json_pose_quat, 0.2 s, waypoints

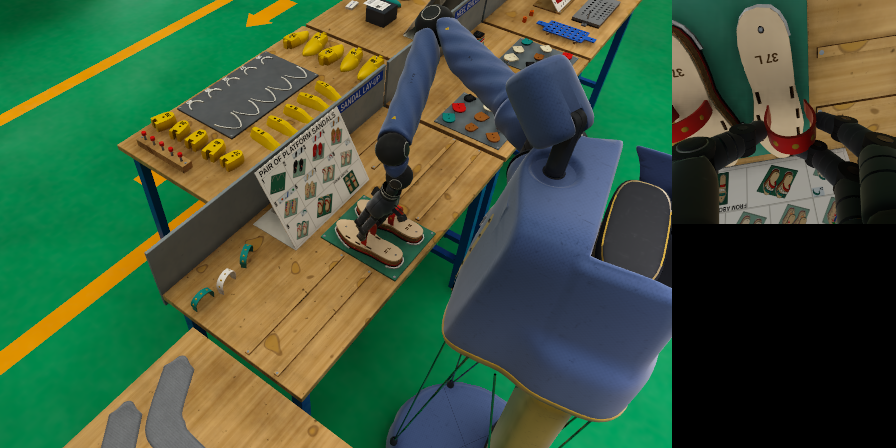R 511 -201 116, 28 0 -96, 35 93 11, 34, tips 0 -29 175, 15 42 179, -15 13 173. Base. Camera 52 930 1484, 30 -59 -74, -89 -46 0
{"arm": {"position": [0.511, -0.201, 0.116], "rotation": [0.141, 0.185, 0.972, 0.029], "gripper": 0.034, "thumb": [0.000, -0.029, 0.175], "index": [0.015, 0.042, 0.179], "middle": [-0.015, 0.013, 0.173]}, "base": [0.000, 0.000, 0.000]}

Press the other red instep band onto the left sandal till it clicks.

{"arm": {"position": [0.496, -0.218, 0.104], "rotation": [0.138, 0.187, 0.972, 0.026], "gripper": 0.019, "thumb": [0.000, -0.002, 0.165], "index": [0.015, 0.001, 0.166], "middle": [-0.015, 0.011, 0.172]}, "base": [-0.001, 0.000, 0.000]}
